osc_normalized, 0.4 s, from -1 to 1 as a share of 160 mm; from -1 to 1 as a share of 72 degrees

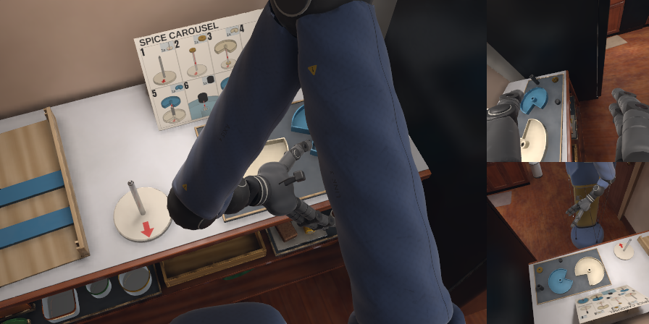R 574 -241 349, 27 -76 -59, -95 -10 -31, 152, tips 0 -92 177, 15 90 178, -15 90 178. Base. Camera 74 -7 1339, 50 -7 -86, -15 -99 0

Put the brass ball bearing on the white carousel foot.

[0.162, -0.111, -0.050, -0.006, 0.016, 0.038, -0.74, 0.000, 0.088, -0.004, 0.000, -0.089, -0.004, 0.000, -0.089, -0.004, 0.000, 0.000, 0.000]
